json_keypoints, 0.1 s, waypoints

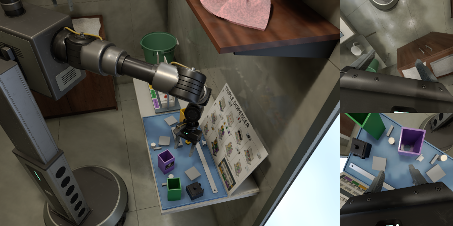R 181 -613 951, -31 3 -95, 9 100 0, 66. L 540 330 1261, 0 0 -100, 0 100 0, 110. Camera -493 -888 1941, 62 32 -72, 47 -88 1
{"right": {"points": [218.0, -616.6, 1064.8, 176.7, -656.0, 950.8, 184.6, -570.1, 950.9]}, "left": {"points": [539.8, 329.8, 1380.8, 539.7, 394.7, 1260.7, 539.7, 264.7, 1260.8]}}

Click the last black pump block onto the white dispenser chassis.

{"right": {"points": [182.2, -668.9, 1063.4, 131.2, -696.6, 949.8, 161.0, -615.7, 949.4]}, "left": {"points": [540.7, 329.3, 1380.6, 539.9, 394.3, 1260.6, 541.4, 264.3, 1260.6]}}
